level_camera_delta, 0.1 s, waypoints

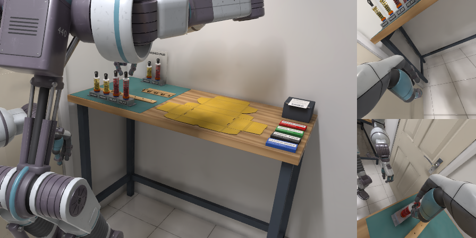R -220 326 1391, 1 100 0, -100 1 -10, 10, tips 22 36 153, 23 80 155, 8 55 93. L -442 644 1131, 0 100 0, -19 0 -98, 20, tips 22 -38 153, 30 -78 154, 6 -78 154. Base. Camera 1333, 2 36 93, 100 -6 0

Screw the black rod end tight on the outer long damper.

R500501501499465500501t500500500i500501500m500500500 L500500500500500500501t500500500i500499500m500500500 B500500500
